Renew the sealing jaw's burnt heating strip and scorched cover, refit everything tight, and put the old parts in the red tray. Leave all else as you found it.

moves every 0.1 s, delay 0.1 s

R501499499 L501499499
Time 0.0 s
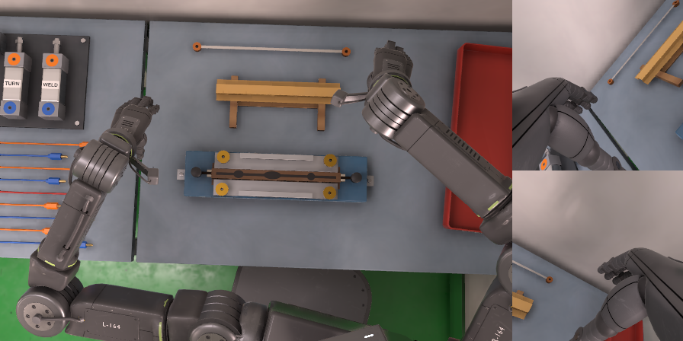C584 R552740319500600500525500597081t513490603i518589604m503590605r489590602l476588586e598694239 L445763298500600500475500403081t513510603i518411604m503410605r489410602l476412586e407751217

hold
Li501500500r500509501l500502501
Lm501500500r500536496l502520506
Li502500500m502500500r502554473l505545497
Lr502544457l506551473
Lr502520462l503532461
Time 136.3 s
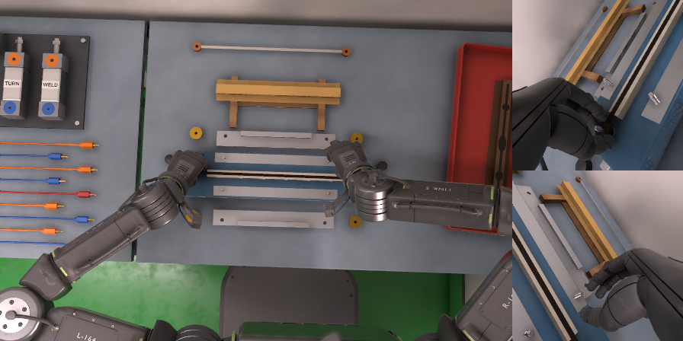C584 R538786285503600497469504595019t513524605i520556606m505555605r492534556l482533550e614715251 L466795281500600500455500411012t513475604i520450605m505450605r492467552l483467547e398741213

R430500487502524501500e403479517 Lm500505498r500500498l500500498
R443505489502519501500e416484507 L500494499
R459510491502514501500e437494503 L501488499
R477515494501508501500e462503503 L501482499r500499498l500499499
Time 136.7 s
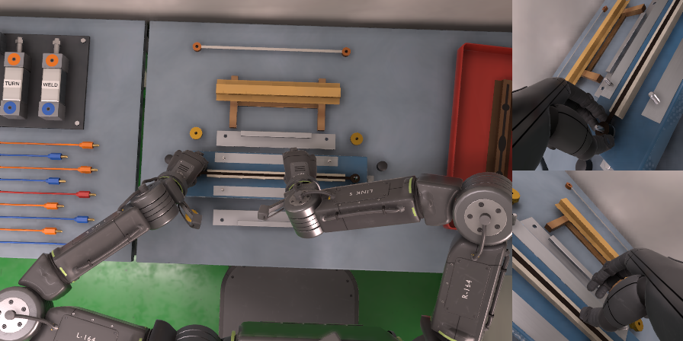C584 R515786281501600499496501600019t513524605i520556606m505555605r492534556l482533550e584709259 L466795281500600500455500411012t513474604i520450606m505450605r492467550l482467545e398741213

R490516497 L501479499
R498514499 L501481499
R500510499 L501486499
hold
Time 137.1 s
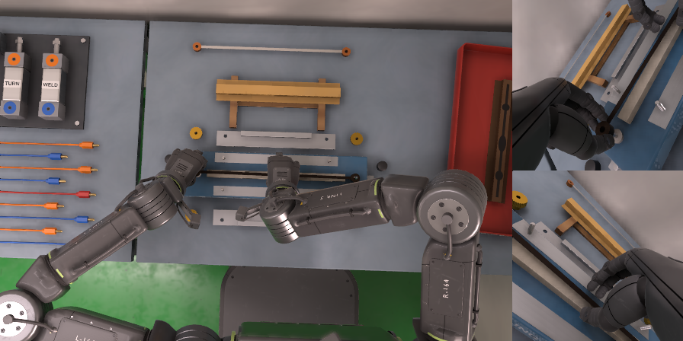C584 R509791280501600500503500600019t513524605i520556606m505555605r492534556l482533550e574710259 L466789281500600500455500411012t513474604i520449606m505450605r492466548l482466544e398740212

L500496499t500489496r499499499l500499499
L500498499
Rt500503500i500496499m500498500
Rt500506500i500493499m500496500
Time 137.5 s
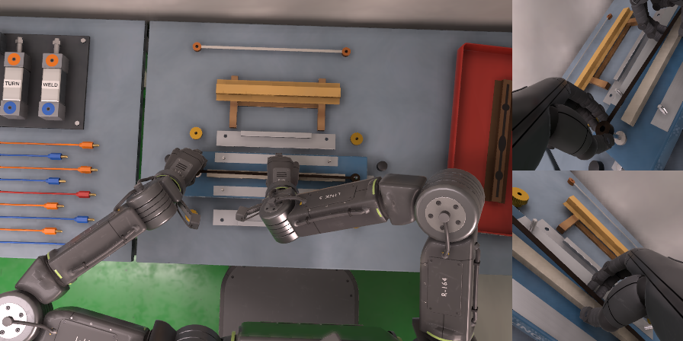C584 R509793280501600500503500600019t513524605i520556606m505555605r492534556l482533550e574711260 L466787281500600500455500411012t514474604i520449606m505450605r491465547l482465543e398739212

Ri500494500m500496500
Rt500505500i500496500m500495500 Lt499490497i498508497r500499500
Rt500505500i500495500m500495500
Rt500504500i500495500m500495500
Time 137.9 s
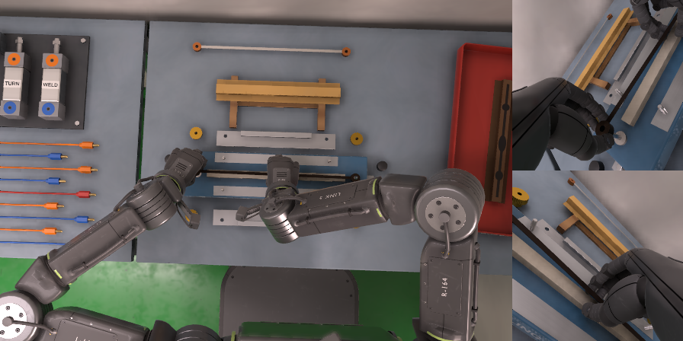C584 R509793280501600500503500600008t513529605i520549605m505550605r492534556l482533550e574711260 L466787281500600500455500411012t514474604i520449606m505450605r491465547l482465543e398739212

Rt500505500i500498500m500495500
Rt499505500i499500499m500495500
Rt500503499i499497499m500499499
Rt500507497i499494499m500497498r500500498l500500498
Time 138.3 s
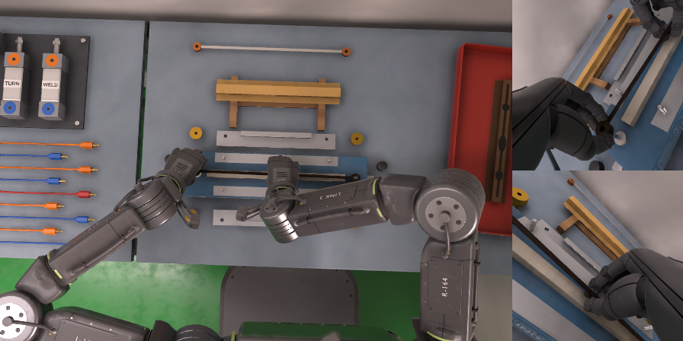C584 R509793280501600500503500600000t513534605i520546605m505544605r492534556l482533550e574711260 L466787281500600500455500411012t513474604i520449606m505450605r491464547l482465543e398739212

Rt501511495i499492498m499496497l501500498
Rt501511496i499493498m499495498r500500497
Rl501501498
Rr500500498l501500498
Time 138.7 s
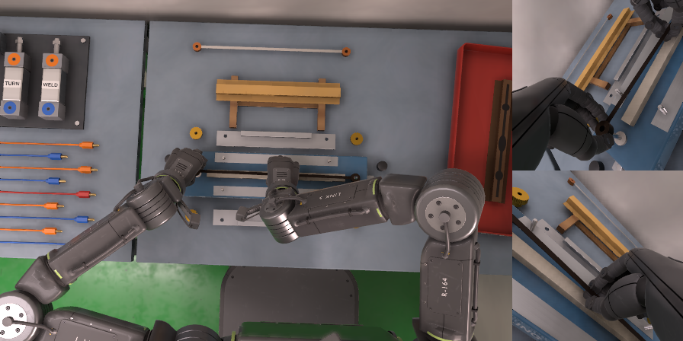C584 R509793280501600500503500600000t513536604i520543605m505542604r492534553l482533548e574711260 L466787281500600500455500411012t513474604i520449606m505450605r491464547l482465543e398739212

Rr500500498l500500498
Rr500500498l500500498 Lt498490497i499509497
Rr500500498l500500498
R501500499r500500498
Rt501511496r500500498l500500498
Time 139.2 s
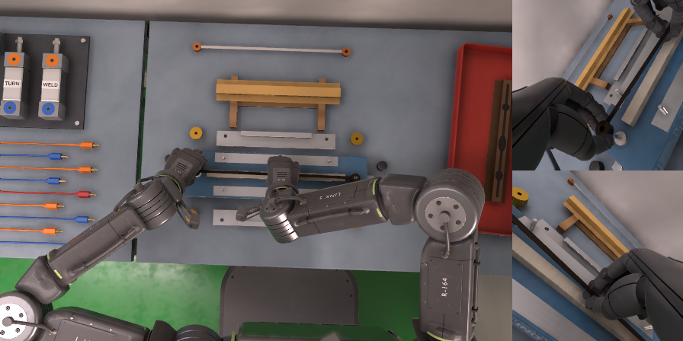C584 R509793280501600500503500600000t513536604i520542605m505542604r492534550l482533545e574711260 L466787281500600500455500411012t513474604i521449606m505450605r491464547l482465543e398739212

hold
hold
R501491499i498494498r500501499l500501499 L500496499
R501484499 L500492499
R501479499 L500490499
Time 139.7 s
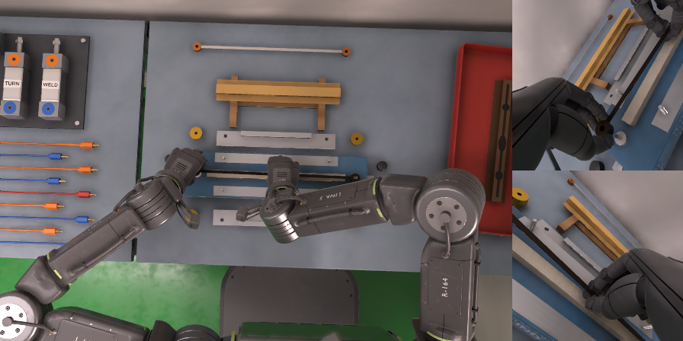C584 R509792280500600500503500600000t513537604i521543605m505542604r492534548l482534543e574711260 L466786281500600500455500411012t513474604i521449606m505450605r491464547l482465543e398739212

R502481498r499501499l500501500 L501491499t499493499i498507498m500504499
R501487499 L501494499t500497499i499502499m500501499
Lt500500499i500499500m500499500
Ri498493497r500501499 Lt500501499i501498500m500498500
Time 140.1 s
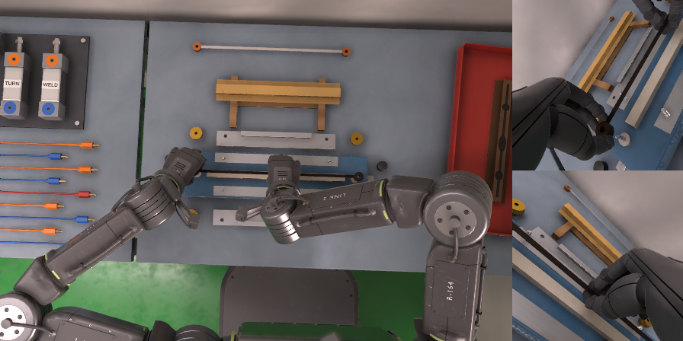C584 R509786280501600500503500600000t513537604i520543606m505542604r491535547l482535543e576708258 L466784281500600500455500411013t513475604i520449606m505450605r491464547l482465543e398739212

Lt500501500i500498500m500498500
Lt500502500i500497500m500497500
Lt500505500i500493500m500493500r500500501l500500501
Lt500509501i500490500m500491500r500501504l501502502
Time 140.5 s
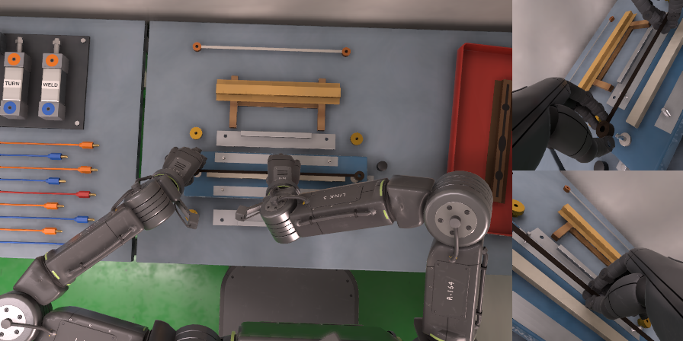C584 R509786280501600500503500600000t513537604i521542605m505542604r491536547l482535543e576708258 L466784281500600500455500411018t513477604i521446606m505446605r491464547l482465543e398739212

L501499499m500492500r500501503l500502504
Li499496499r500501505l500501503
Li499499500m501498500r500501504l500500502
Lr500501504l501500501
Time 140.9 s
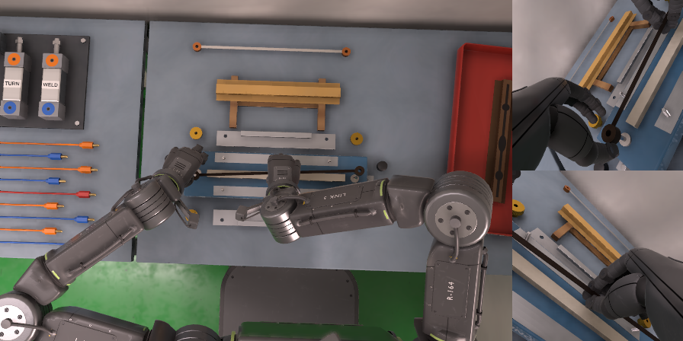C584 R509786280501600500503500600000t513537604i521542605m505542604r491536547l482535543e576708258 L466784281500600500455500411035t513485605i520437605m505438605r492466552l482467547e398739212

Lr500500502l501500501
Ll500500501
Lr500500501l500500501
Ll500500501
Ll500500501
Ll500500502
hold
R507497498
R518493498
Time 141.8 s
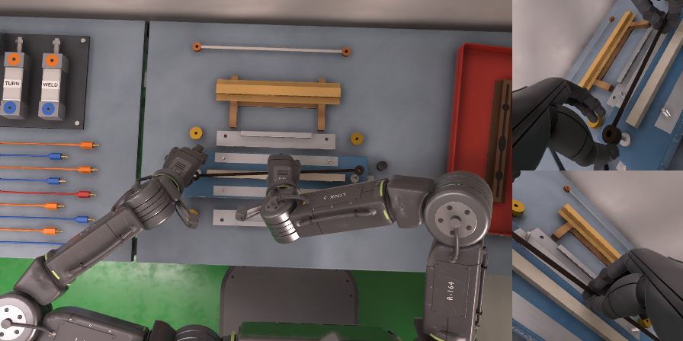C584 R509786280501600500503500600000t513537604i521542605m505542604r491536547l482535543e576708258 L466784281500600500455500411036t513486605i520437606m506437605r492466556l482467550e398739212

R533489499501499501500e533490492
R547487501500495500500e550490488 Lt500498500
R558488504500490500500e565492483
R564492507500484500500i498495498e577500478
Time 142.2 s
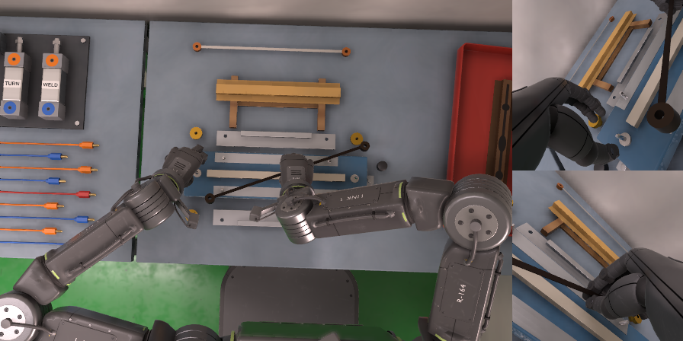C584 R517783280500600500501500600000t513537604i521542605m505542604r491536547l482535543e585705256 L466784281500600500455500411035t513485605i520437606m506437605r492466556l482467550e398739212

R567496510500480500500e582507472
R568500511500478500500e582514466
R569500512500477499500e580521460
R569500512500477499500e576532456
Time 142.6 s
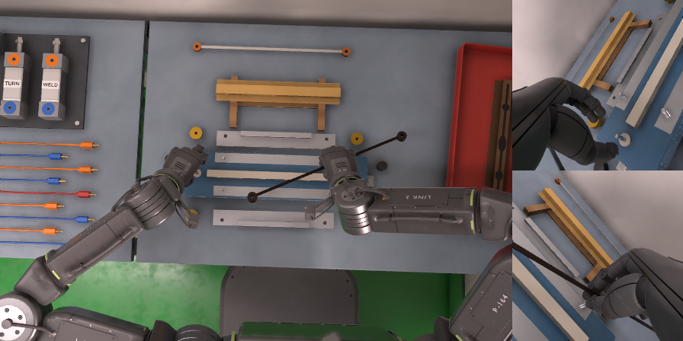C584 R538782284500600500481500598000t513537604i520542605m505542604r491536547l482535543e611706248 L466784281500600500455500411034t513484605i520437606m506437605r492466556l482467550e398739212

R569501513500477499500e571541453
R569501513500477500500e562545451
R570501513501477500500e552546451
R570501513501476500500e540541455
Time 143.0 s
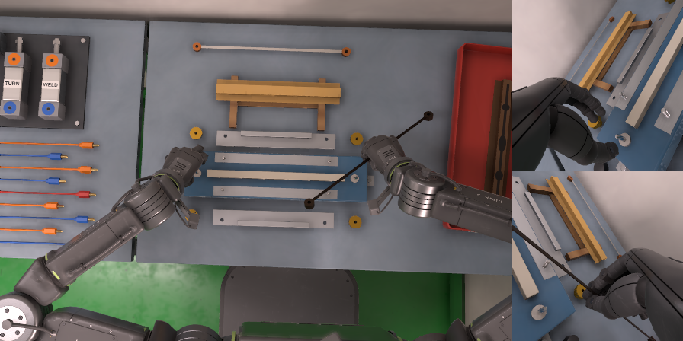C584 R560782288500600499456501590000t513537604i520542605m505542604r491536547l482535543e635718234 L466784281500600500455500411034t513484605i520437606m506437605r492466556l482467550e398739212

R570501513501476499500e529533461
R569501513501476499500e519525470
R568500513501476499500e513520478
R568500513501476499500e508514486
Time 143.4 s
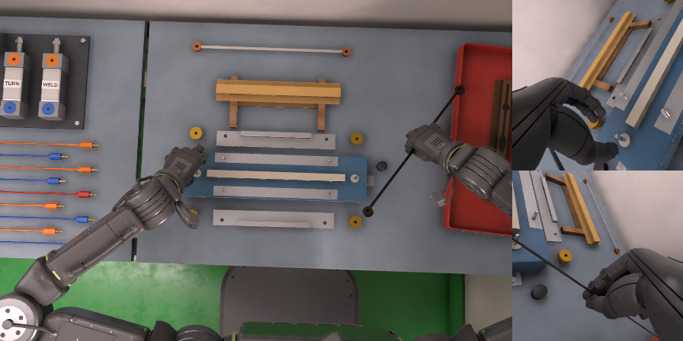C584 R583783293500600500434500575000t513538604i520542605m505542604r491536547l482535543e647730220 L466784281500600500455500411034t513484605i520437606m506437605r492466556l482467550e398739212

R568500513500476499500
R568500513500476500500
R565500512500476500500
R561500511501477500500
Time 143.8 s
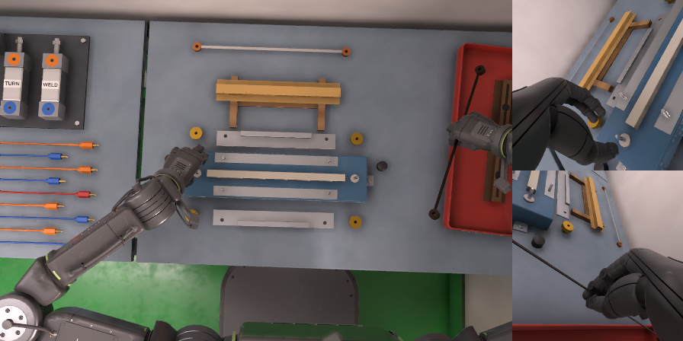C584 R606783298500600500417500556000t513538604i520542605m505542604r491536547l482535543e649734217 L466784281500600500455500411034t513484605i520437606m506437605r492466556l482467550e398739212

R550500509501481499500
R534500506501487499500
R519499503500492499500
R508499501
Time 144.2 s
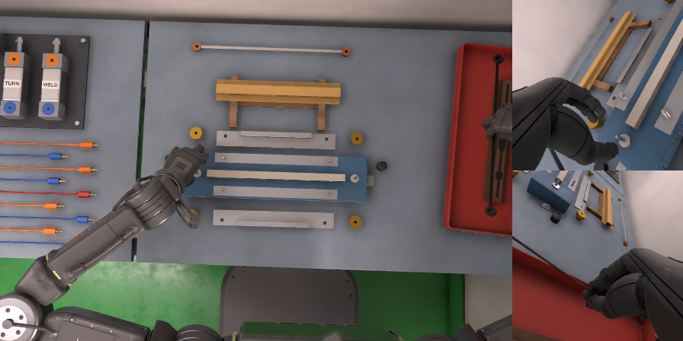C584 R623783301499600500407499536000t513538604i520542605m505542604r491536547l482535543e647736222 L466784281500600500455500411034t513484605i520437606m506437605r492466556l482467550e398739212

hold
hold
hold
hold
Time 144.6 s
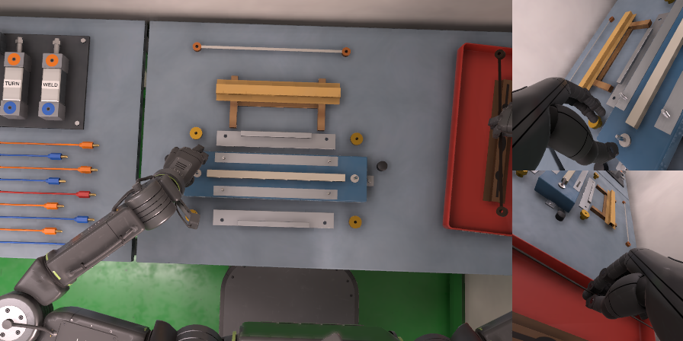C584 R625783302500600500406500533000t513538604i520542605m505542604r491536547l482535543e646736223 L466784281500600500455500411034t513484605i520437606m506437605r492466556l482467550e398739212

hold
R499499499
hold
Rt501506498i498496499m500498499
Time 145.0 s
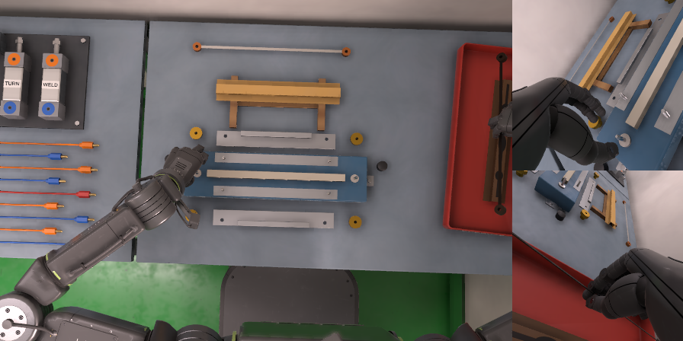C584 R625783302500600500406500533000t513538604i520542605m505542604r491536547l482535543e646736223 L466784281500600500455500411034t513484605i520437606m506437605r492466556l482467550e398739212

R499499499t501503499i499498499m500499500r500500501
Rr500500502l501500501
Rt501504499i499496499r500499502l501499502
Rm500498499
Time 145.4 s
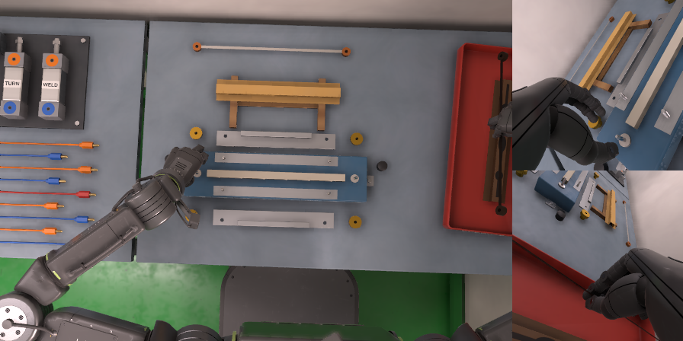C584 R625783302500600500406500533000t512536604i520541605m505543605r492536548l482535543e646736223 L466784281500600500455500411034t513484605i520437606m506437605r492466556l482467550e398739212

R500501499t501506498
R499510499500501500500r500500501
R499521500e499503502
R499533500500502500500
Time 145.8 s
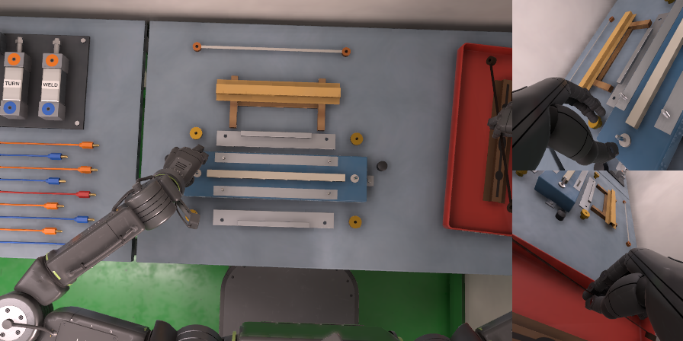C584 R625784302500600500406500533000t512536604i520542605m505543605r492535549l482534545e646736223 L466784281500600500455500411034t513484605i520437606m506437605r492466556l482467550e398739212

R499542500
R500543500
R500540499t501506498m500497499
R500530499t501508497i499496498r500500499
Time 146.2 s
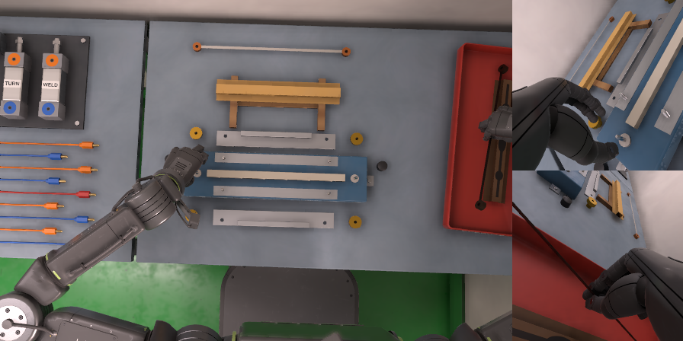C584 R625796302500600500406500535000t512536604i520542605m505543605r492535550l482534545e646739224 L466784281500600500455500411034t513484605i520437606m506437605r492466556l482467550e398739212

R499520499t501506498i499498499m500498499r500500501
Rt500501500i499500500m501500500l500499502
Rt500496500i500504500m500504500r500500503l500498502
R500500499t500491500i501509500m500509500r500500503l500498502
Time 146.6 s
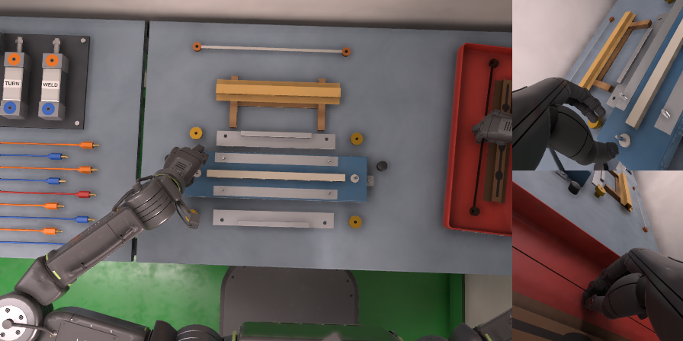C584 R625805302500600500406500535000t513536604i520543606m505543605r492535550l482534545e646742225 L466784281500600500455500411034t513484605i520437606m506437605r492466556l482467550e398739212

Rt500486500i501512500m500514500l500499502
R500500499500501500500t500487500i501514500m500512500r500500502
Rt500490500i500512499m500506500
Rt500493500i499509499l500501501
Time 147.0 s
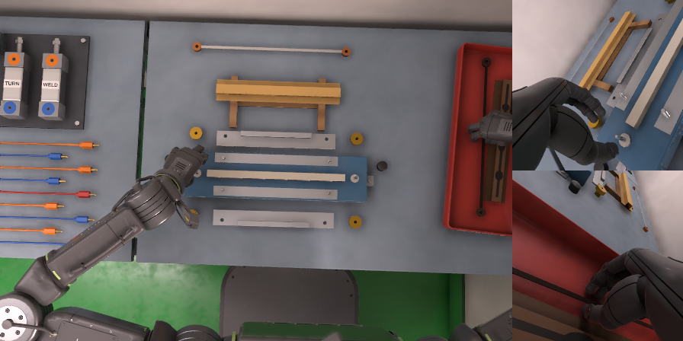C584 R625805302500600500406500535017t512525604i521553605m505555605r492535553l482532548e646742225 L466784281500600500455500411034t513484605i520437606m506437605r492466556l482467550e398739212

Ri499503500r500499501
Rt501500500i499502501l500501501
Rt501507499i500498500m500498499
Rt501513498i500496500m500496499r500500498l501501498
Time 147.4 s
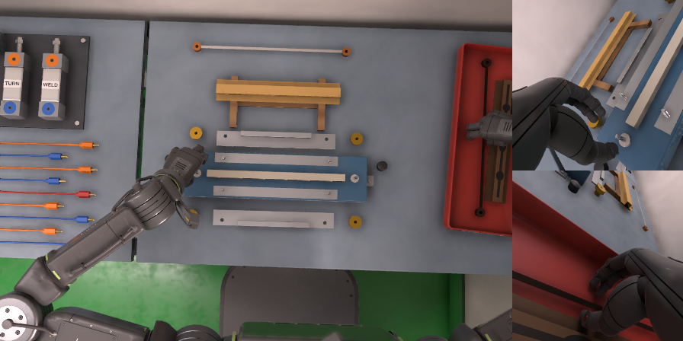C584 R625805302500600500407500536027t512520604i520561605m505557605r492534555l482533549e646742225 L466784281500600500455500411034t513484605i520437606m506437605r492466556l482467550e398739212

Rt501513497i500494499m500495498
Rm500497499r500500498
Rt499492502i500499501m500503502r500500502l500499502
Rt499489503r500500502
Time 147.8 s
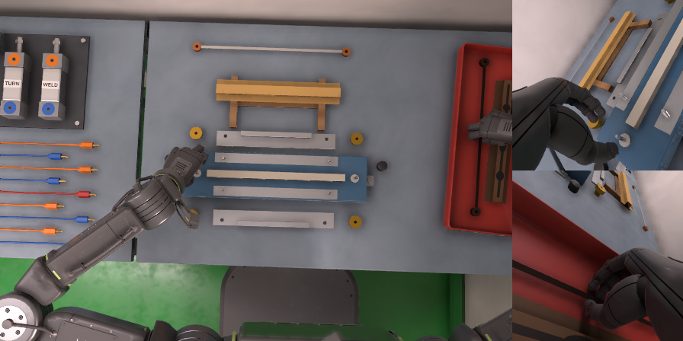C584 R625805302500600500407500536009t514532602i520556604m505553603r492534553l482534547e646742225 L466784281500600500455500411034t513484605i520437606m506437605r492466556l482467550e398739212

R500494499 L500495499
R500487499r500500501 L500486499
R500473499t500499500m500501500e501490497 L500481499
R500459499e501485495 L500481499
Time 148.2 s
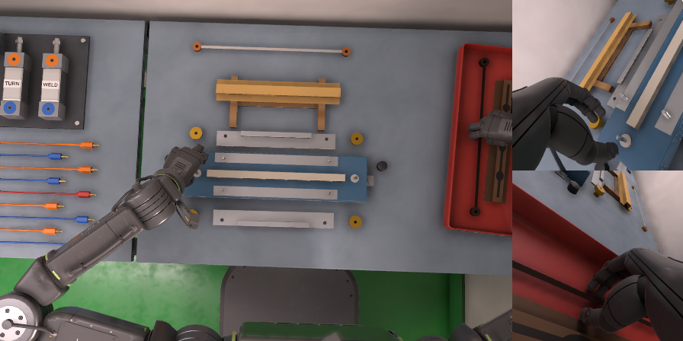C584 R625803302500600500407500536022t513522605i520556606m505556606r492534555l482533550e646742225 L466782281500600500455500411034t513484605i520437606m506437605r492466556l482467550e398739212

R496453501500501500500t500497500i500504500m500504500e500484498 L499489502t500497500i500502500m500501500
R490457506500503500500e498486500 L499500509500499500500t500493498i500504499m500503499r500500499l501500499
R479470513500507500500t500497500e495487507 L499513519500498500500t500498500i500501500m500501500r500499500l501500500
R467484522500512500500 L499525531500497500500i500501500m500502500r500499500
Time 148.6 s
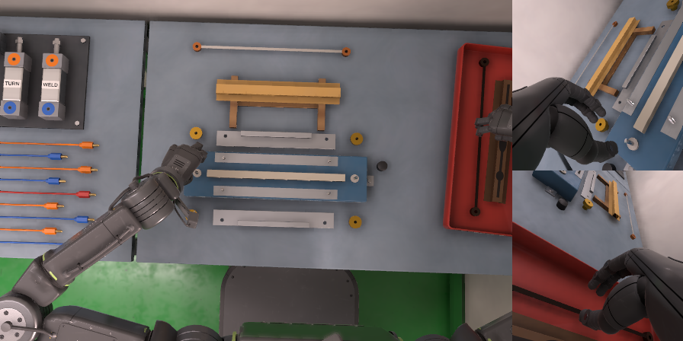C584 R624790303500600500407500537027t513520604i520559606m505559606r492534555l482533550e646737224 L466778282500600500455500411030t513481605i520439605m506438605r492466555l482467550e398737213

R456496529500516500500 L499528542500497500500r500500501
R449503534500519500500 L498524549500497500500m500501500e516489537
R445507536501520500500 L498518553501497500500
R443509537501521500500 L498512556501496500500
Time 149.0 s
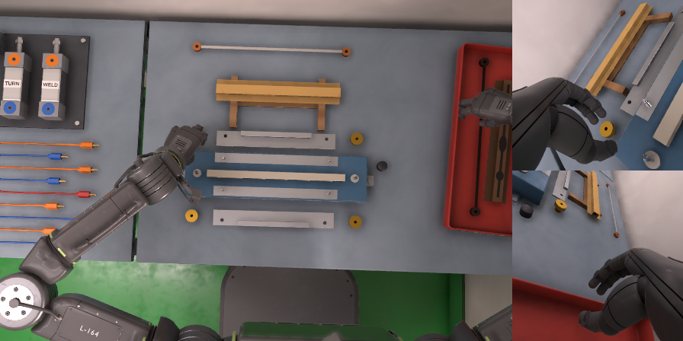C584 R612787311500600500414501551029t512519604i520560606m505560606r492534555l482533550e643734229 L466786294500600499458499409029t513481605i520440605m506440605r492466556l482467550e401736222

R441509538501522501500e470489537 L498510557501496500500r500500499
R441510538501522501500e464487540 L498510557501496500500
R441510539501522501500e458485540 L498510557501496500500
R441510539501522500500e453491541 L499510557501496500500
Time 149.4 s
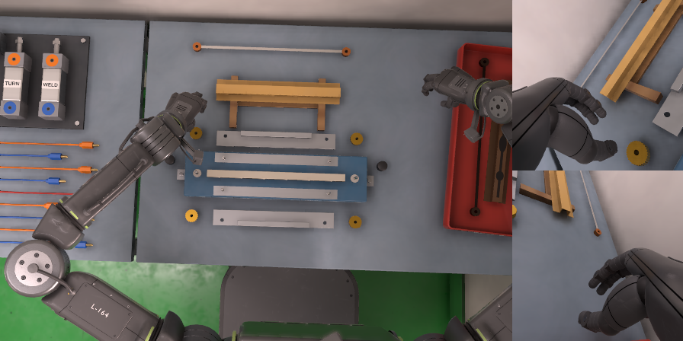C584 R593790324500600499429501570029t512519604i520560606m505560606r492534555l482533550e634730241 L465790313500600499461499408029t513481605i520440605m506440605r492466555l482467550e408733235

R441509539501522500500e449496540 L499509557502496500500
R440510539502522500500e445502539 L499509557502496500500
R440510539502522500500e440507537 L499509557502495501500
R440510539502522500500e435513535 L499509557501495501500
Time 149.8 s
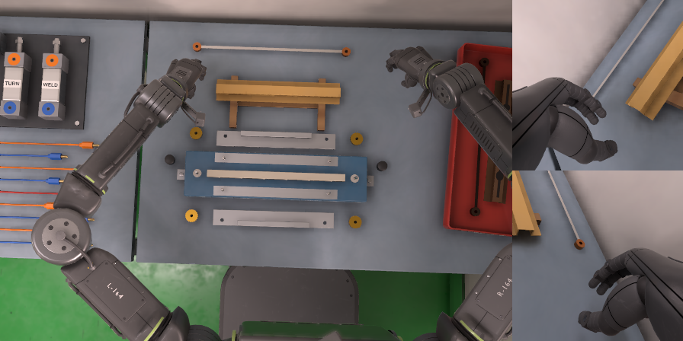C584 R574793337500600499448501585029t512519604i520560606m505560606r492534555l482533550e618728254 L464794332500600499465499406029t513481605i520440605m506440605r492466555l482467550e418734247

R444510536501521500500e433516530 L499509554501496500500
R450509532501519501500 L499509548501497500500
R462509524501514500500 L499509536501497500500
R476510514501509500500 L500509521
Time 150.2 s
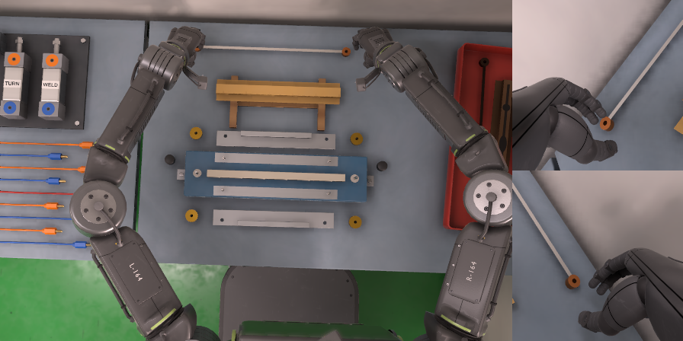C584 R556797349500600499469501595029t512519604i520560606m505560606r492534555l482533550e598732264 L463797350500600499470499405029t513481605i520440605m506440605r492466555l482467550e432739259

R489508506e482518506 L501507509
R496505501e493511501 L501504502
Re497508501 L501501500
hold
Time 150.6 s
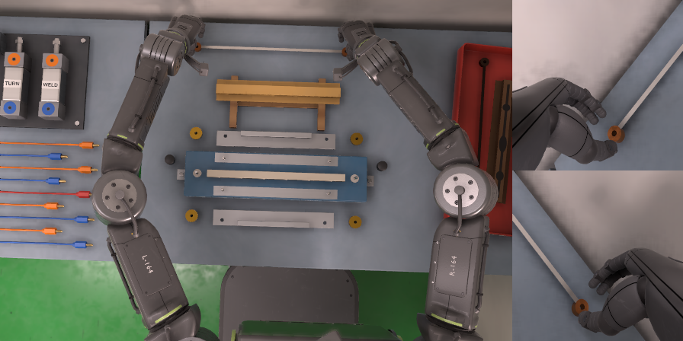C584 R549799353500600500477501597029t512519604i520560606m505560606r492534555l482533550e589736266 L463800356500600499471499404029t513481605i520440605m506440605r492466555l482467550e438743262

hold
hold
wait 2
R502499498
hold
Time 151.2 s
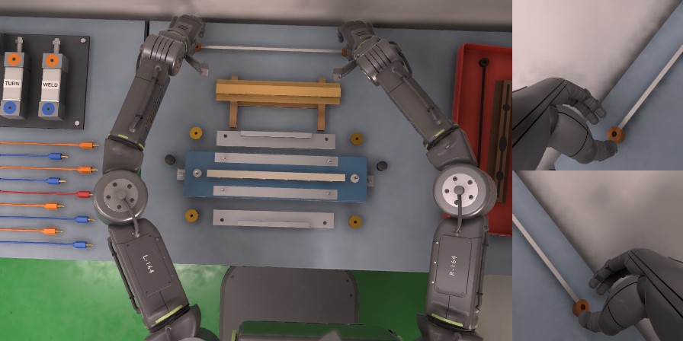C584 R549800353500600500477500597029t512519604i520560606m505560606r492534555l482533550e589737266 L463800356500600499471500404029t513481605i520440605m506440605r492466555l482467550e438743262

R502499498
hold
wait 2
R501507498 L501507498
R501515497e500516501 L501514497501500500500
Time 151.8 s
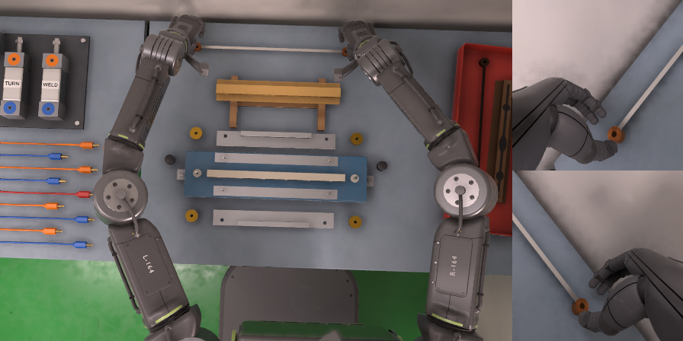C584 R550800353500600500477500597029t512519604i520560606m505560606r492534555l482533550e589736266 L463800356500600499471500404029t513481605i520440605m506440605r492466555l482467550e438743262

R501518497 L502517497
R502516498500500501500 L502514498
L501508498
R501504498 L501503498
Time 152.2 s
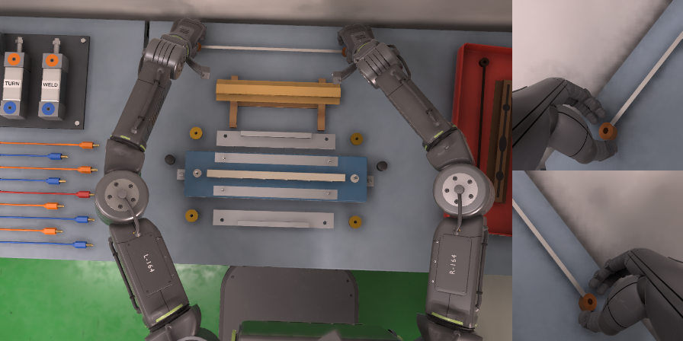C584 R550805353500600500477500597029t512519604i520560606m505560606r492534555l482533550e590740266 L464805356500600500471500404029t513481605i520440605m506440605r492466555l482467550e438745262

hold
Rt500503500i500496500m500497500 Lt500496500i500503500m500502500
Rt500506500i500494500m500494500 Lt500494500i500505500m500504500
Ri500494500 Li500505500m500504500
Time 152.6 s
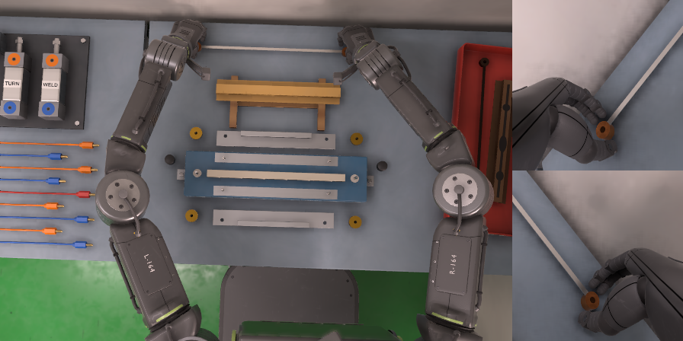C584 R550806353500600500477500597028t513519604i520560606m505560605r492534555l482533550e590741266 L464806356500600500471500404028t513481605i520440605m506440605r492466555l482467550e438746262

Rt500505500i500493500m500494500 Lt500494499i500505500m500504500
Rt500504500i500493500m500494500 Lt500494499i500505500m500504500
Rt500504500i500493500m500494500 Lt500495500i500505500m500504500
Rt500499500i500497499 Lt500501500i500501500m500505500
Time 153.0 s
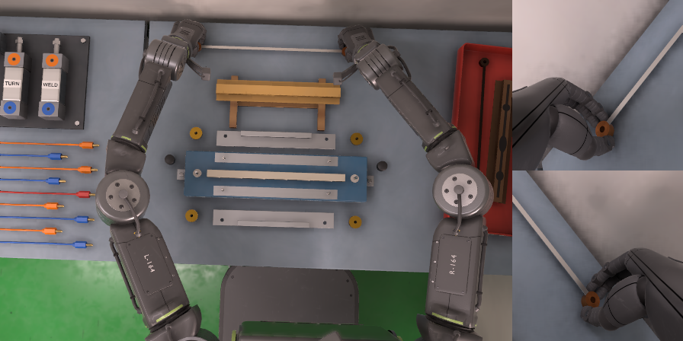C584 R550805353499600500477500597015t513525605i520553606m505553606r492534555l482533550e590741266 L464806356500600500471500404016t513475604i520446606m506446605r492466555l482467550e438746263

Rt500505498i499496498m500498498 Lm500505500
Rt501511497i499495498m500497498r500500498l500501498 Lt500496499i500504499m500501500
Rt501515496i499494498m500496498l501500498 Lt501490498i500506499m500501499r500500499l500500499
Rr500500497l501500498 Lt501485496i499507498m499502498r500500497l500500498
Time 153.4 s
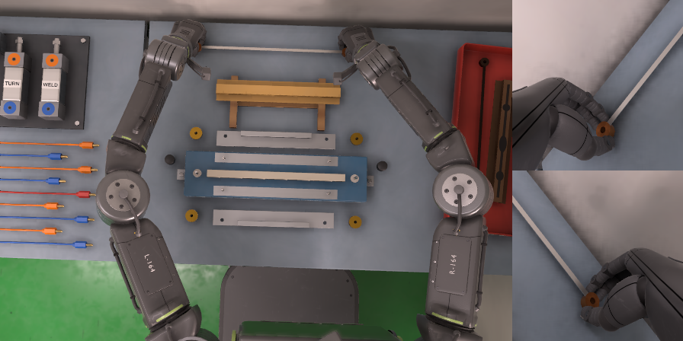C584 R550806353500600500477500597013t512525604i520551606m505551605r492534554l482533549e590741266 L464806356500600500471500404014t513476605i520448606m506449606r492466555l482467550e439746263

Ri499493498l501500498 Lt501485496m499504498
Rm499495498r500500498l500500498 Li498508498m500505498l501500498
Rr500500498l500500498 Lr500500498l501500498
Lr500500498
Ri498493498r500500498l500500498
Li499508497r500500498l500500498
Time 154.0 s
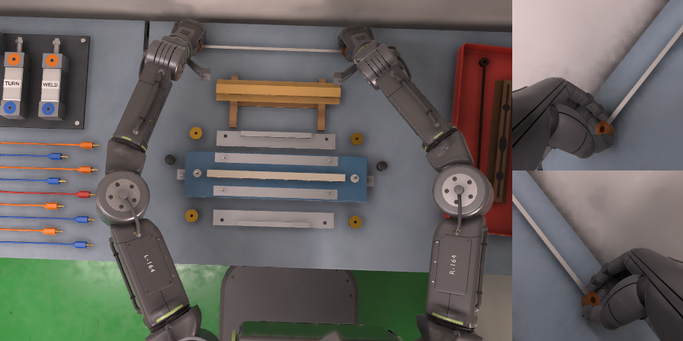C584 R550806353500600500477500597012t512526604i521550606m505551605r492534550l482533545e590741266 L464806356500600500471500404012t512473605i520448606m506448605r492466551l483467547e438746263

Rt502512497r500500498l500501498
hold
R501498498 L500498498t502487496r500499498l500499498
R501495498r499501499l500501499 L500494498
R501487496 L500486496
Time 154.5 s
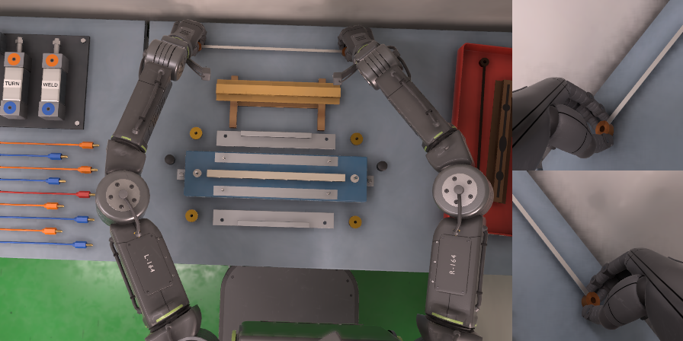C584 R550806353500600500477500597012t512526605i520551606m505551605r492534549l482534543e590741266 L464806356500600500471500404012t512473605i521449606m506448605r492466549l482467545e438746262

R501476491 L501475491
R501471479 L501471479r499499499l500499499e480477489
R501475464t503512496r500501499 L501475464e468473479
R502481450 L501481450
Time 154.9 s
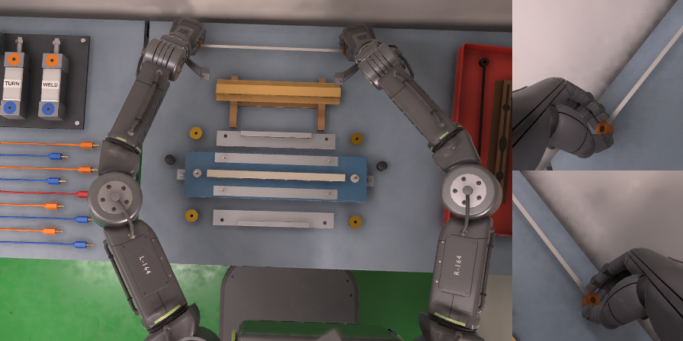C584 R550800351500600500477500597012t512526605i520551606m505551605r491535548l482535543e593736265 L464800354500600500471500404012t513473605i521449606m506448605r492465548l482466543e435742261

R502486440 L501486440
R502487435e541477478 L502487435
R502488432 L502487432
R502488432 L502487431e464491460
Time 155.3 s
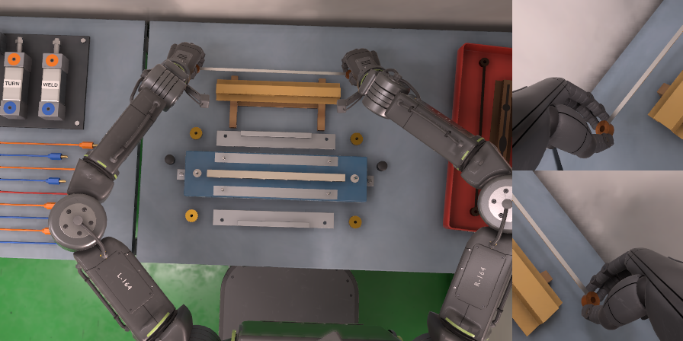C584 R550795334500600501477499597012t513527604i520551606m505551605r491535547l482535543e606725259 L464795337500600501472501404012t513473605i521449606m506448605r491465547l482465543e421734250

R502488432500500500500 L502487432e468493460
R502488432 L502488432
R502488432 L501488432
R501488432e522487478 L501488432
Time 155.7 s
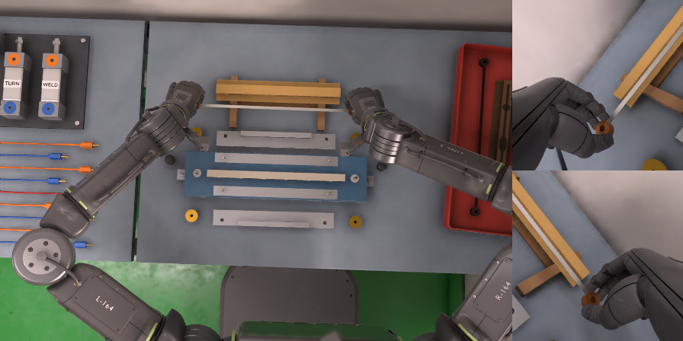C584 R551791312500600501477499597012t513527604i520551606m505551605r491535547l482535543e617720251 L465790315500600501472501404012t513473605i521449606m506448605r491465547l482465543e409731236

R501489432e519488479 L502488432
R502491436e516490481 L502490435
R502494442e513494485 L502494442t503487496r500499500
R502499455 L501499455
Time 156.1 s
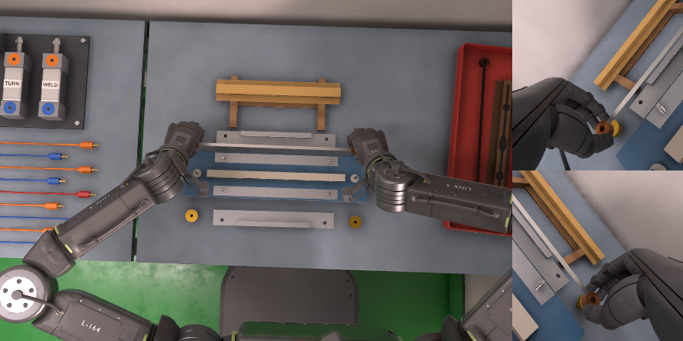C584 R551787290500600502477498597012t513527604i520551606m505551605r491535547l482535543e625716244 L465787293500600501472501404012t513473605i521449606m506448605r491465547l482465543e401735221

R501504471 L501503471
R501505485 L501505485
R500504494
L500502497499500501500
